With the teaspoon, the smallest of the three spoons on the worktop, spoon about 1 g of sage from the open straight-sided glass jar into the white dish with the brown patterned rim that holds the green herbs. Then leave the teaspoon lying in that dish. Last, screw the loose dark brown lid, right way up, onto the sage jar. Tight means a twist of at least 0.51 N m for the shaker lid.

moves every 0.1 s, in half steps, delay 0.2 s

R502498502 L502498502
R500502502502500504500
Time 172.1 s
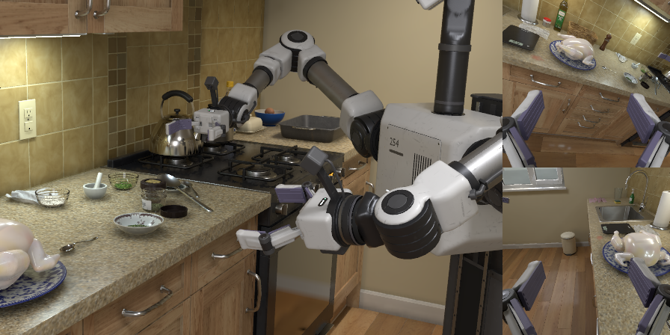C512 R469566637458510410409499543096e535525742 L506567483420516558549461578096e614519476

R494506504508498512500
R488510506514498520500
R482514506519496528500
R480518506521496531500
R478520507523496533500
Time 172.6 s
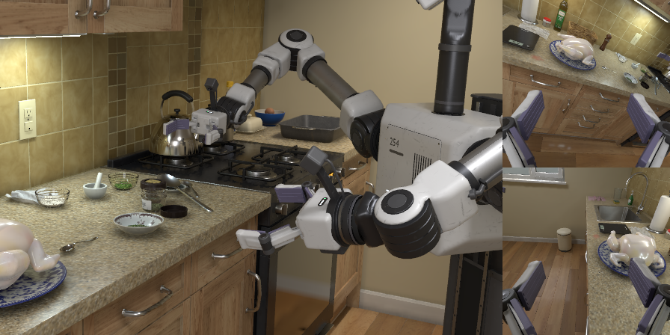C512 R466568638458512410410484540096e533523740 L506567484420516558549461578096e614519476

R478518507523496531500
R478518507523494531500
R480518508523494531500 L504498500
R480520508523494531500
R478518509523492531500
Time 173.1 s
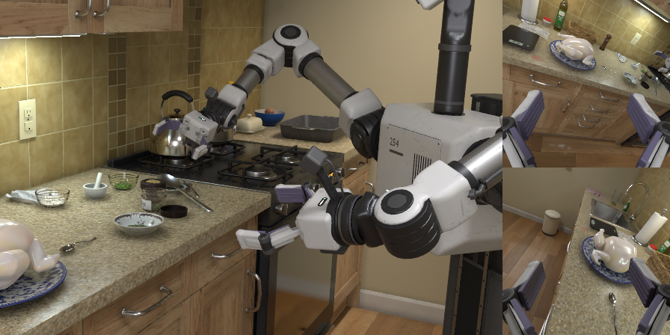C512 R460574639458518411417452529096e529520735 L506567483420516558549461578096e614519476

R478518507523492531500
R478518507523490529500
R480518506525490529494
R480518506525490529500
R480518506525490529484
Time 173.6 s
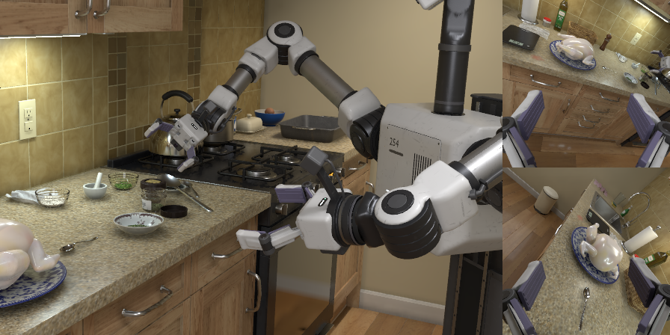C512 R454579641459525412432428511096e525518730 L506567483420516558549461578096e614519476

R480520508525488529500
R478518509525486529485
R478518509523486527500
R478518507523486527482
R480518506525484527500
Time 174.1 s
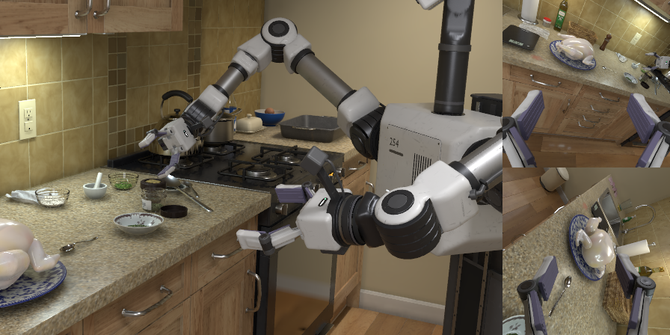C512 R448584642462534414452413487067e521517724 L506567483420516558549461578096e614519476

R480518506525484527485
R480518506525484525500
R478520507525484525492
R478518507525482525500
R480518508525482525497
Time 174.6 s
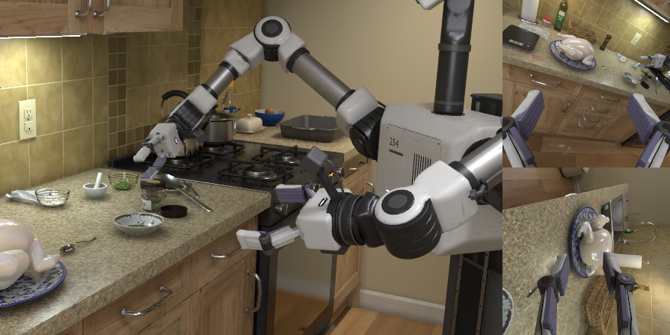C512 R443589644465543417477410463036e516516717 L506567483420516558549461578096e614519476

R480518508525480525500
R480518506523480523500
R480518506525478523500
R480518506525478523500
R480518506525478521500
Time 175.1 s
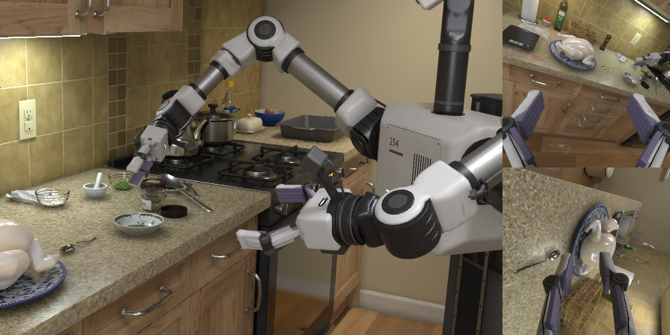C512 R437594645470554421504418443033e512516710 L506567483420516558549461578096e614519476

R478518509525478521500
R478518509523478521500
R480518506523478521500
R480518506523476521500
R480518506524476519500
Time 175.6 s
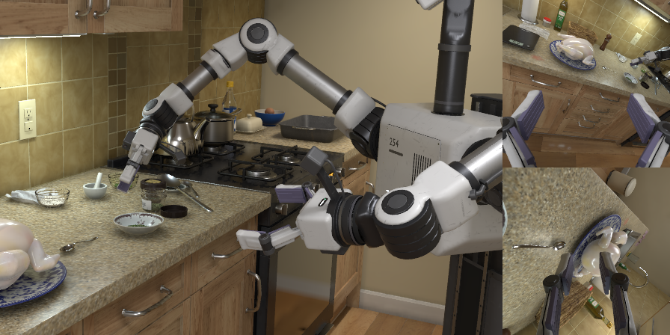C512 R431599647474564428531435431033e507517703 L506567483420516558549461578096e614519476

R480518508524474519500
R480518508524474517500
R480518508522474517500
R480518506522474517500
R480518506522474517500
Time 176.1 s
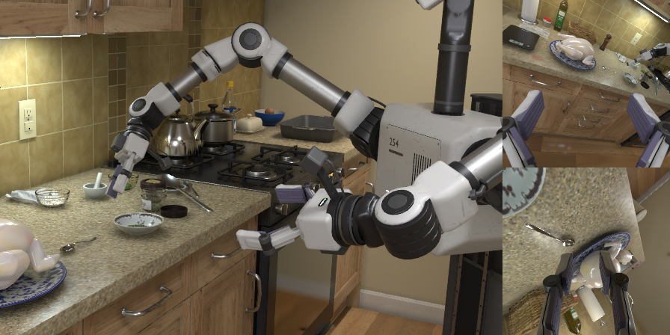C512 R425604649478574437556456430033e503520695 L506567483420516558549461578096e614519476

R478518507522472517500
R478520509522472515500
R480520508524472515500
R480520508524472515500
R480518506522472513500
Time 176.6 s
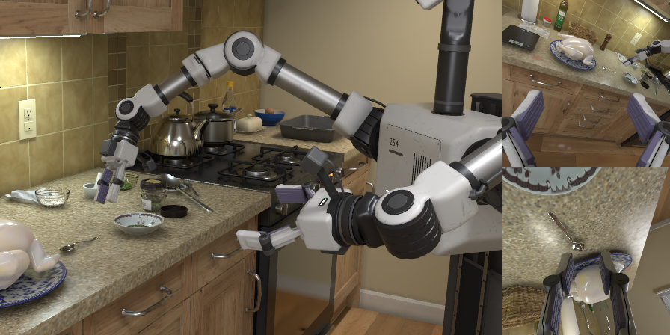C512 R420609650482583448577479440033e498525687 L506567483420516558549461578096e614519476

R478524505522472513500
R476534503522472513500
R478542495518478512500
R484550486510486508500
R492540486
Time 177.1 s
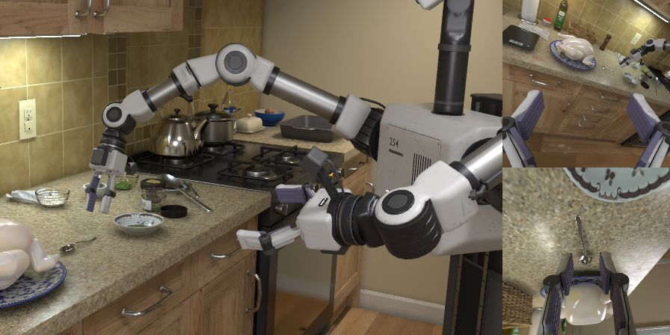C512 R413617651484590460591498458033e493533679 L506567483420516558549461578096e614519476

hold
R502500500
hold
hold
hold
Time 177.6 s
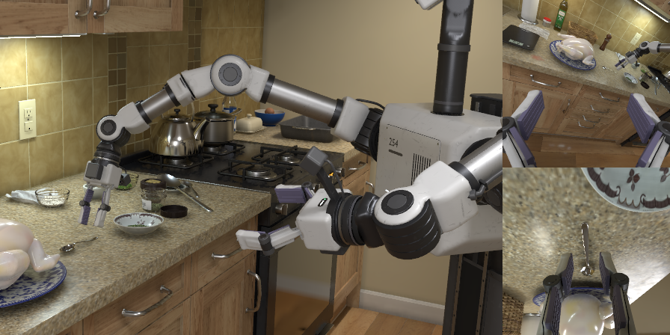C512 R412622649483591461592500460033e492537677 L506567483420516558549461578096e614519476

hold
hold
R504498504
hold
hold
hold
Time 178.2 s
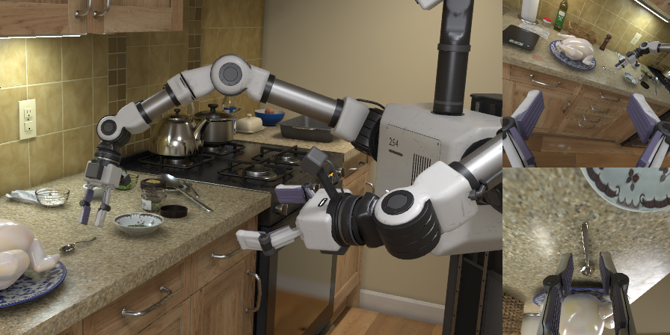C512 R412622649483591461592500460033e492537677 L506567483420516558549461578096e614519476

R500514492
R498530486500498500500
R496538482
R496532484
R498524490
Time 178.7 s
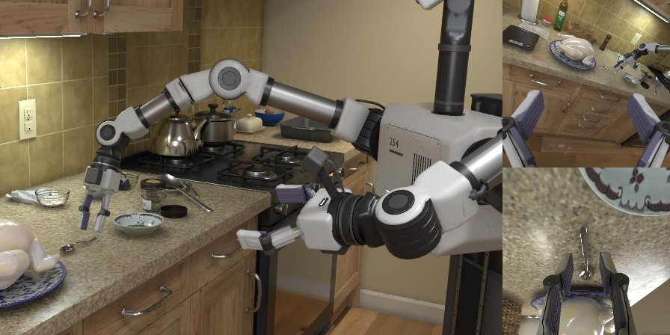C512 R411627646484591461592500461033e490541674 L506567483420516558549461578096e614519476

R500518494
hold
hold
hold
R502502500500500500467
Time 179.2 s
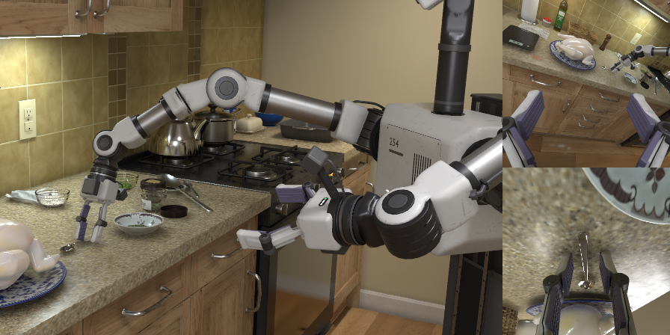C512 R411631645483591461592500461033e489544673 L506567483420516558549461578096e614519476

hold
hold
hold
hold
hold
hold
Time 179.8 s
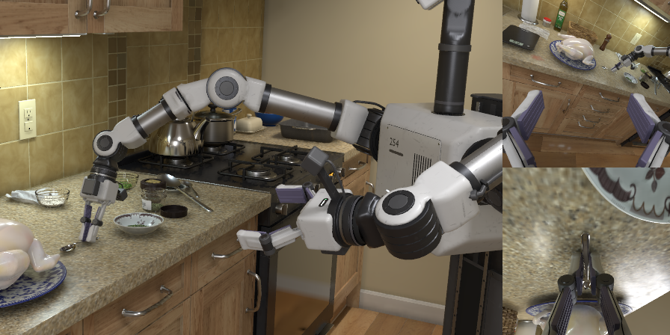C512 R411631644483591461592500461007e489544672 L506567483420516558549461578096e614519476

hold
R502480502
R502458504500502500500
R504432512500508496500
R510422520498516490500
R511428528496526484500
R513444534494530480500
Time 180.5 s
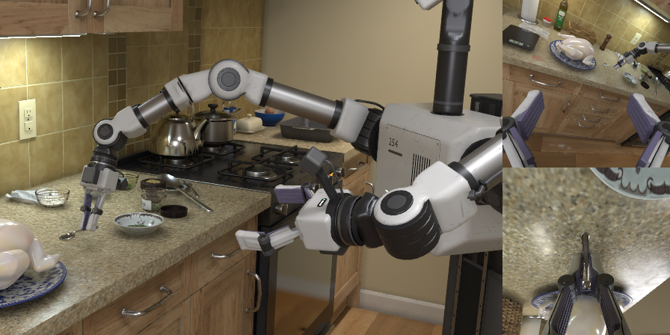C512 R411620646484591462590497456007e492537675 L506567483420516558549461578096e614519476

R513458538493532478500
R511462538493534478500
R513466538493534478500
R515466536493534478500
R515466536495534478500
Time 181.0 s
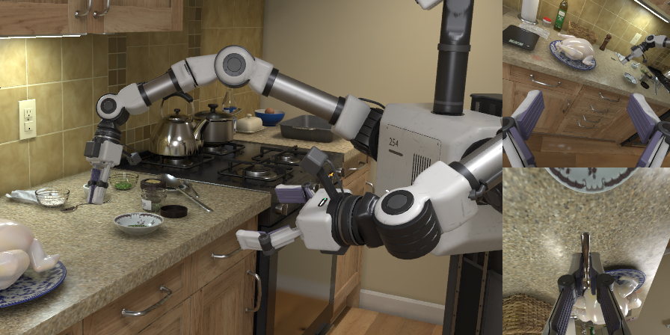C512 R414609655489591460571479433007e494531681 L506567483420516558549461578096e614519476

R515468536495534478500
R515468538493534478500
R517472538493532478500
R517472536493532478500
R517472536495534478500
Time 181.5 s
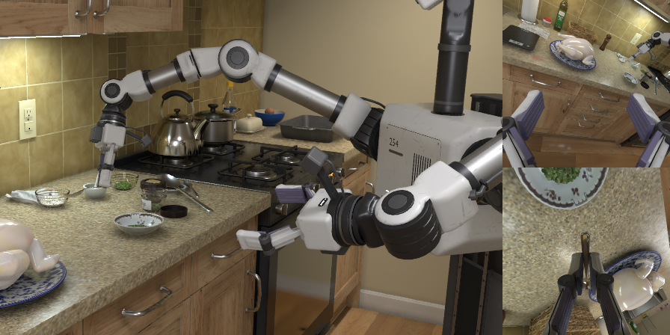C512 R417601664494591458544464417007e496529688 L506567483420516558549461578096e614519476

R517474536495534478500
R517476536495532478500
R517478534493532476500
R517480534493534476500
R517482534495534478500
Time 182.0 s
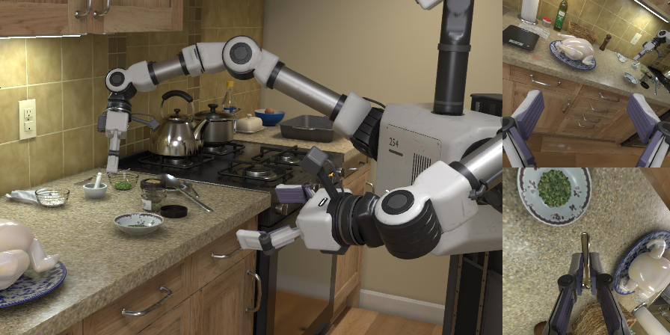C512 R421595672499589455510455411007e499528695 L506567483420516558549461578096e614519476

R519484534495532478500
R521484533495532476500
R519486534495532476500
R519488534495532476500
R519492534495532478500
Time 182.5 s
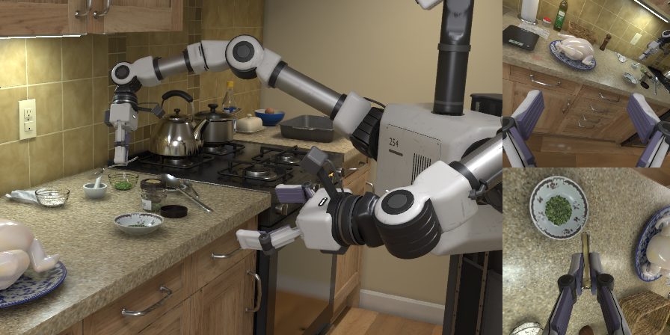C512 R425591681503587450475452416007e501527702 L506567483420516558549461578096e614519476

R521492533495532476500
R521492533495532476500
R521494533495532476500
R521498531495532476500
R521500531495532476500
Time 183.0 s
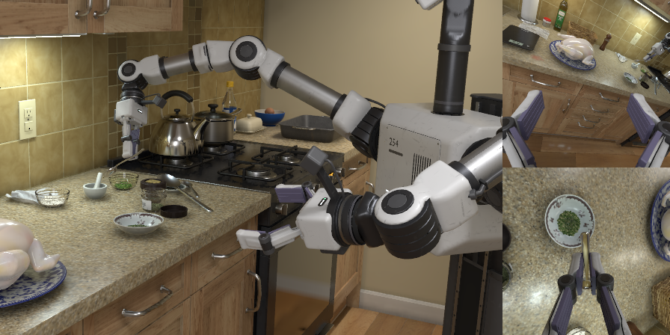C512 R429589689505584445443457429007e503528709 L506567483420516558549461578096e614519476

R521500531495532476500
R521500531495532476500
R521502531495532474500
R521504531495532474500
R523504531495530474500
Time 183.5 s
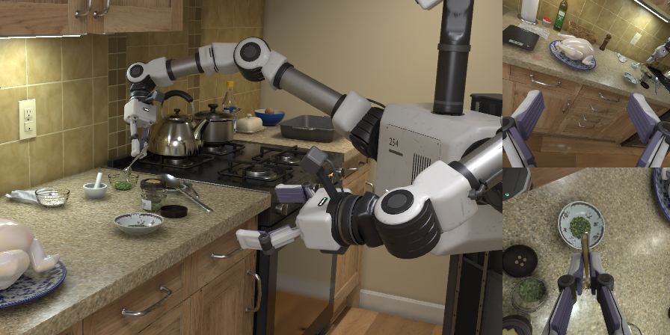C512 R434590697507580440418470451007e506530716 L506567484420516558549461578096e614519476

R523506531495530476500
R523506531495530474500
R523506529495530474500
R521508527497530474500
R519506524498526480500
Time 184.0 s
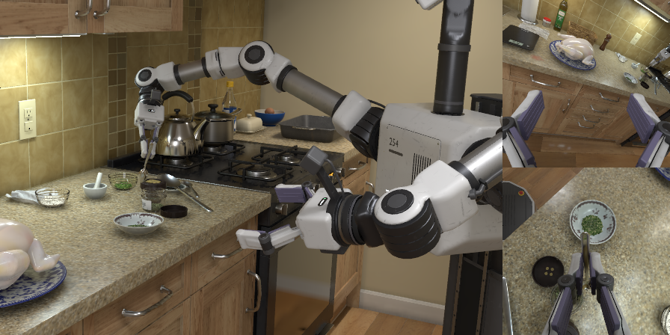C512 R439592705507575435403489476007e510533723 L506567484420516558549461578096e614519476

R514504520498520484500
R510500510
hold
R504498498
hold
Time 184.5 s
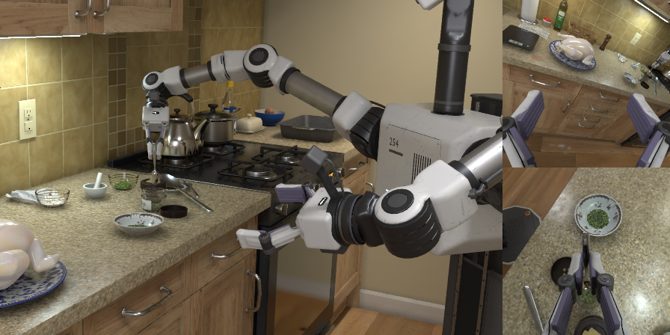C512 R441593709506573432400500491007e512534728 L506567484420516558549461578096e614519476

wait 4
R504496498
hold
hold
R504498500
hold
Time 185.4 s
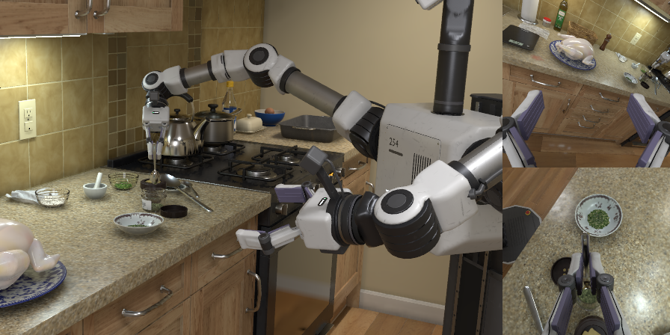C512 R441593709506573432400500490007e513534728 L506567484420516558549461578096e614519476

R504510500
R504530500500502500500
R504554500
R504570500
R502568502504500500500
R502554502512500502500
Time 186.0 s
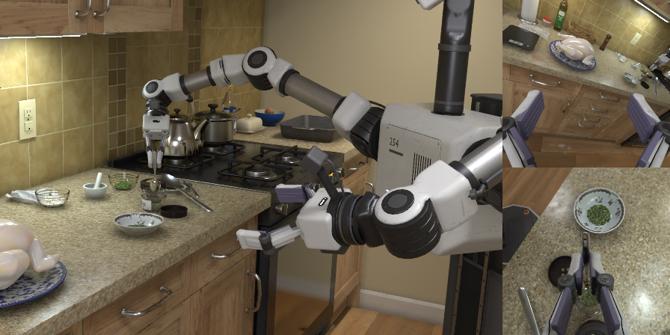C512 R442603708506573432400500491007e511538728 L506567484420516558549461578096e614519476

R504538500524500503500
R506522496534500503500
R506512496538500503500
R504512496540500505500
R502512496540500505500
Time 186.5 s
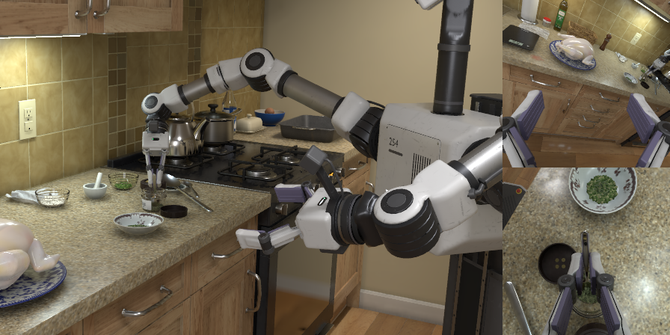C512 R442613708505586449400501491007e511535727 L506567484420516558549461578096e614519476

R502510494540500505500
R504502490540500503500
R504496484540500505500
R505494480538500505500
R505496480538500505500
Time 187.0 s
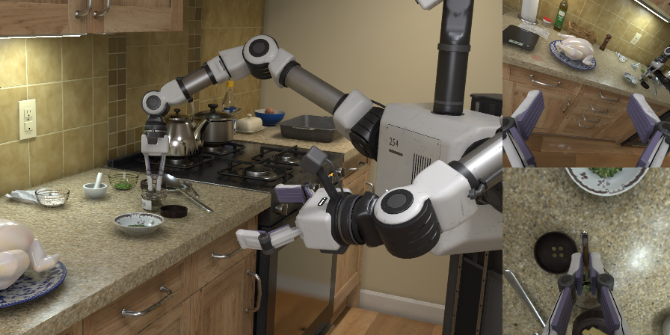C512 R442615706502598481400500491007e511526720 L506567484420516558549461578096e614519476

R506498482538500503500
R504500484538500503500
R504502482540500503500
R505504480540500505500
R505504480538500505500
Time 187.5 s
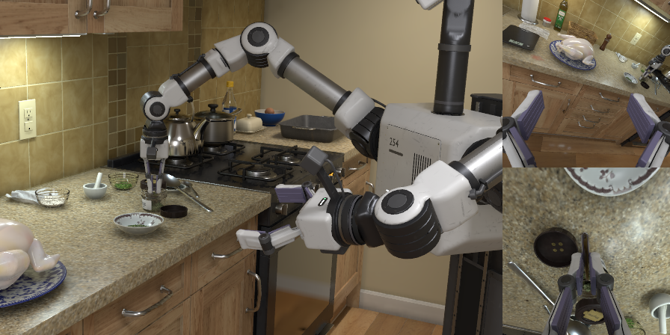C512 R442615701499599515400500491007e508519707 L506567484420516558549461578096e614519476

R504504482538500505500
R504504488538500503500
R504506492540500503500
R504504496536500503500
R502504498528500503500
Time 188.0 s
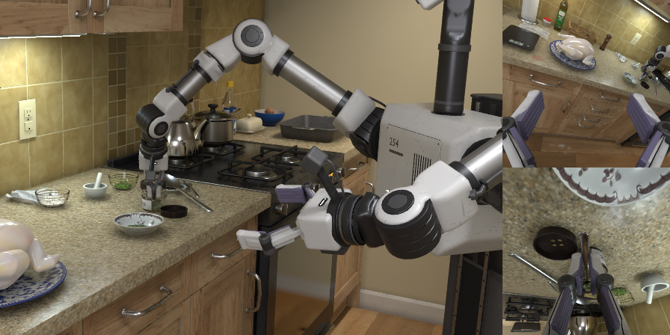C512 R443617697496588548400500491007e503517688 L506567483420516558549461578096e614519476

R504502500518500502500
hold
hold
R502498502500500500500
hold
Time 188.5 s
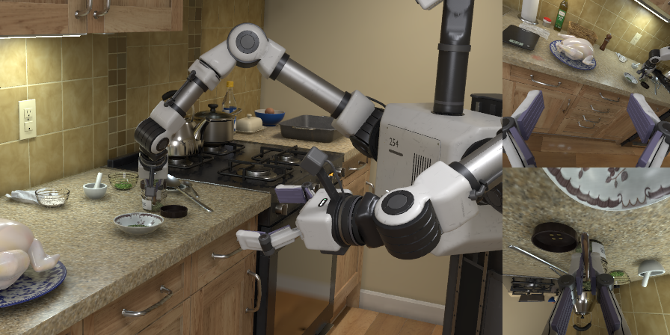C512 R443617697495580560400500491007e500519681 L506567483420516558549461578096e614519476

hold
hold
hold
hold
R502482490
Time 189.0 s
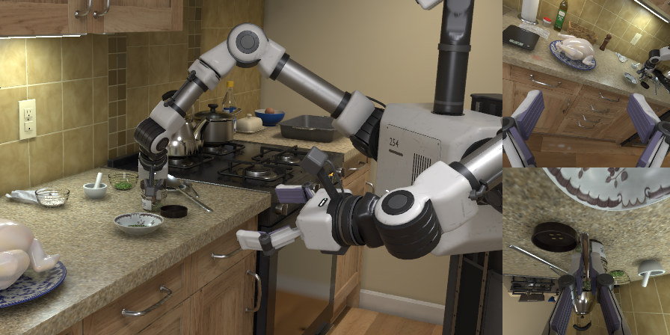C512 R443617697495580560400500491007e500519681 L506567483420516558549461578096e614519476

R499464474
R499442456
R499430442
R498426430
R498436424
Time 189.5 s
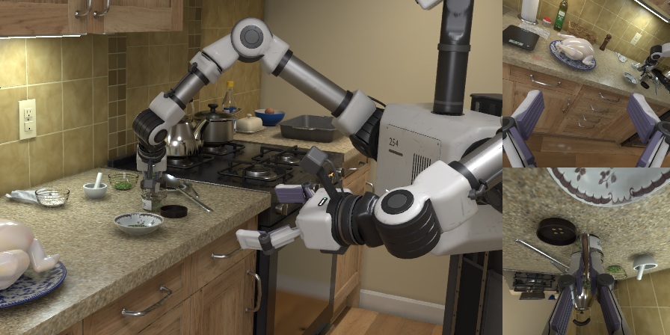C512 R442607689495580560400500491007e504514674 L506567483420516558549461578096e614519476

R496460416498500500500
R494488412
R494522412
R494546420
R496566430
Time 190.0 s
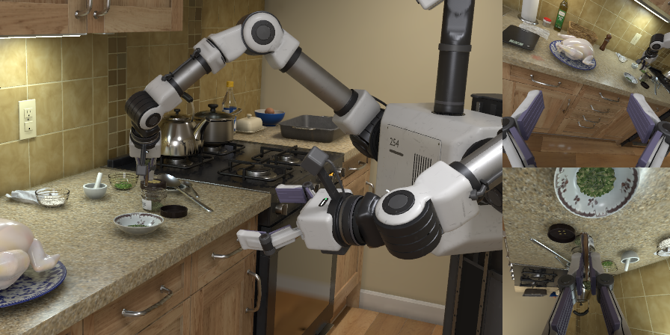C512 R440600667495580560400500491007e506513656 L506567483420516558549461578096e614519476

R498576438496498500500
R499576446490498500500
R499566454482500498500
R499540470472500499500
R500514486462500497500
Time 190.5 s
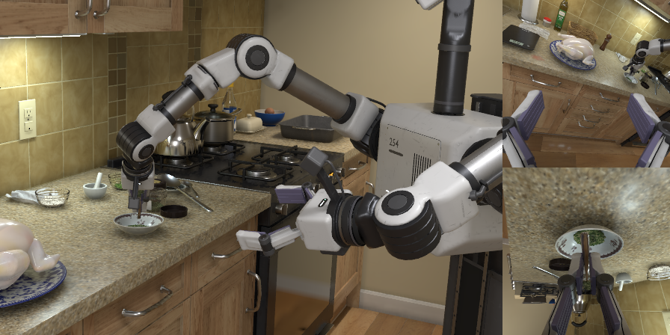C512 R439617651495583556400500491007e502524643 L506567483420516558549461578096e614519476

R500492498458500497500
R502484504458500495500
R502480504458500495500
R500478506458500495500
R500480510458500495500
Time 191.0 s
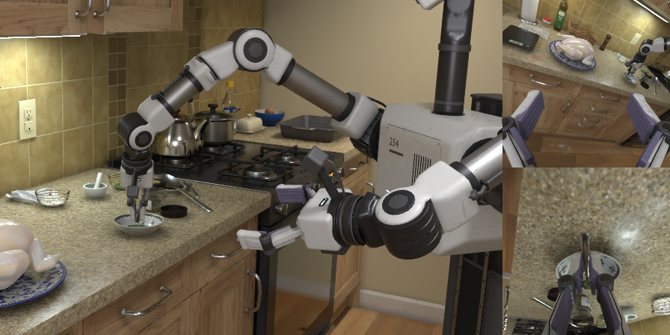C512 R439616649498597525400500490007e502518655 L506567483420516558549461578096e614519476

R500480514458500497500
R500480516460500497500
R500480518460500495500
R500480518460500495500
R501482520460500495500
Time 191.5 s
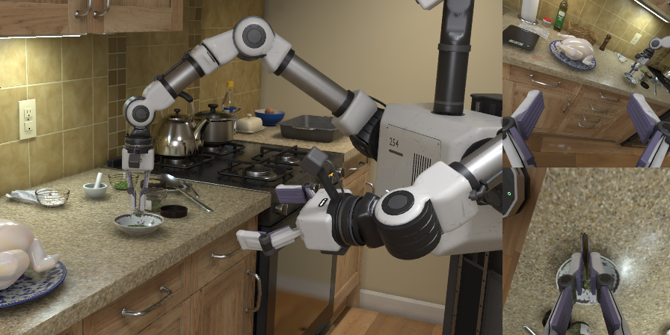C512 R439611651501599489400500490007e503514674 L506567483420516558549461578096e614519476

R499482520460500495500
R499482522458500495500
R499484526458500497500
R501486528458500497500
R501488528460500495500
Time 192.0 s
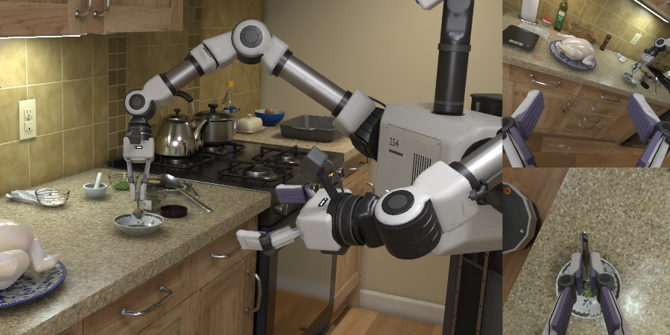C512 R438607656504589455400500490007e503518693 L506567483420516558549461578096e614519476

R499488526462500495500
R499490522468500497500
R500492518474500499500
R502494510484500498500
hold
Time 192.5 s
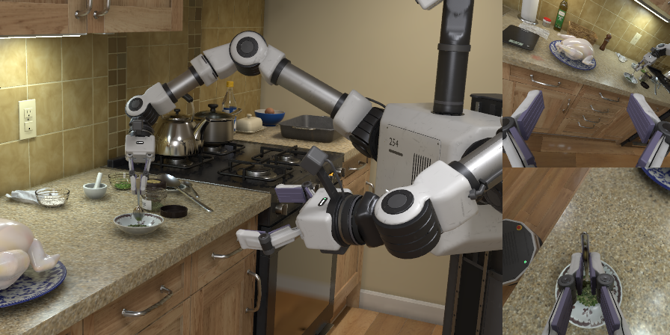C512 R437605662506572430400499490007e503526705 L506567483420516558549461578096e614519476

hold
hold
hold
hold
hold
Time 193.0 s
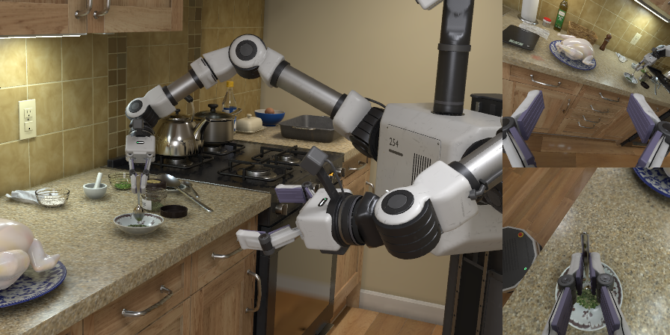C512 R438605662507570428400500490007e503527706 L506567483420516558549461578096e614519476

hold
R502480500
R502460504
R502440520502504500500
R503432540502508500500
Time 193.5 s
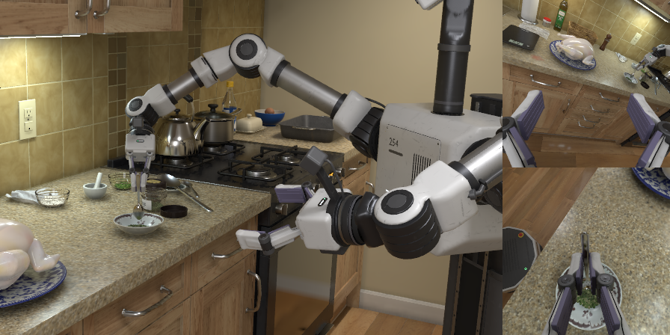C512 R437601663507570429400500490007e504526706 L506567483420516558549461578096e614519476

R504436570502512500500
R504448592502514500500
R505466608504518500500
R507482612506518500500
R509500614506520500500
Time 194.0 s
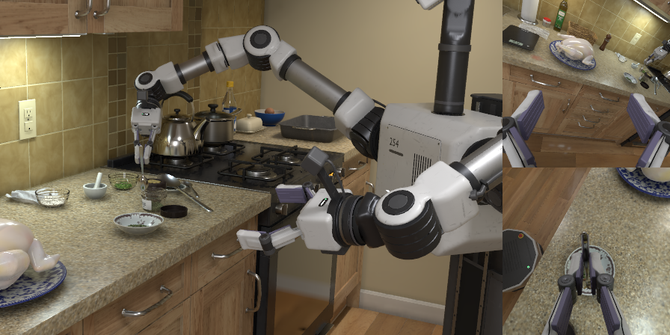C512 R438587680499571430400500501007e513523720 L506567483420516558549461578096e614519476

R511518610504520500500
R510542598504518498500
R510562582504514498500
R507576550504510500500
R505584522
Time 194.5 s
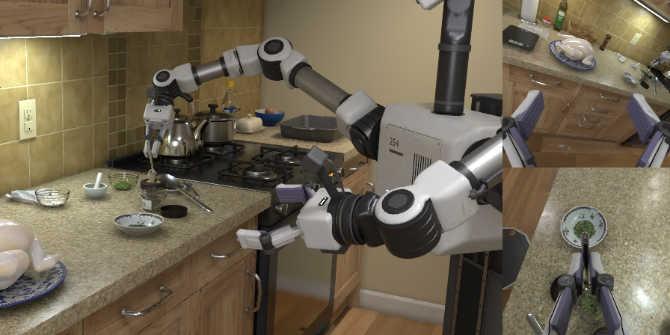C512 R440594706489573433401500517007e522532736 L506567484420516558549461578096e614519476

R506576508506500500500
R508556504512500498500
R510534498524500495500
R510518494534500495500
R508510494540500495500
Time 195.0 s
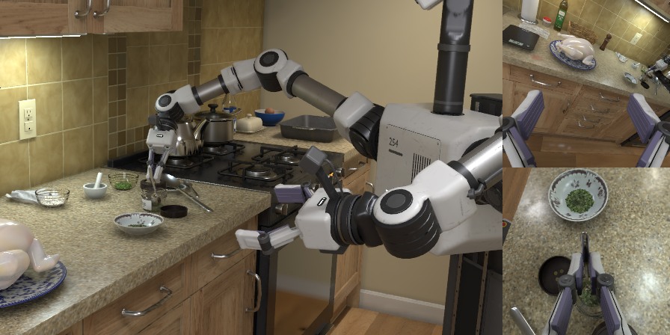C512 R441611709489578439402500519007e520537737 L506567484420516558549461578096e614519476

R506512494542500493500
R502510490542500493500
R500504486540500493500
R500498482540500493500
R499494480540500493500
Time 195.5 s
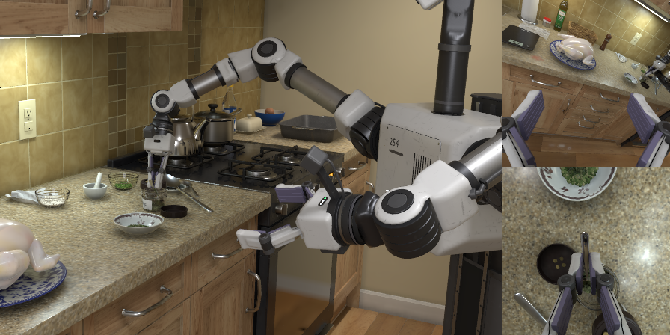C512 R441614707494595470402500519007e516528728 L506567484420516558549461578096e614519476

R499496478540500493500
R499500478540500493500
R500504482540500493500
R500506484540500493500
R498506484540500493500
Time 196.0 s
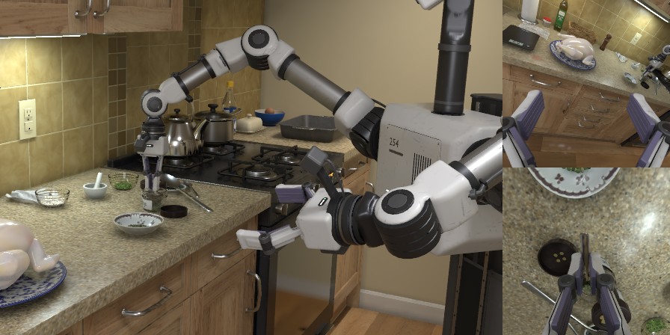C512 R440614702501600504402500519007e508521709 L506567483420516558549461578096e614519476

R496504484538500493500
R494504486538500493500
R494504490540500493500
R494506492540500493500
R494506494540500493500
